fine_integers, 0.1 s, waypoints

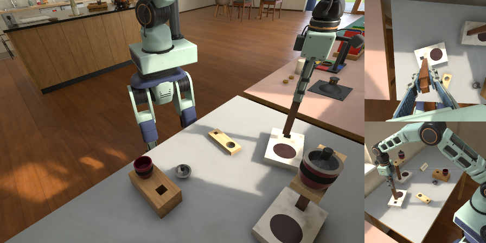R 569 270 1019, -1 -1 -100, 59 -81 1, 21. Base. Camera 914 -264 1342, -74 29 -61, 42 91 -7
56874,26956,101887,29778,9716,-181,2077,0,0,0

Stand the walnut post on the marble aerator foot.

56869,28520,100856,29758,9835,-230,11,34,13,1
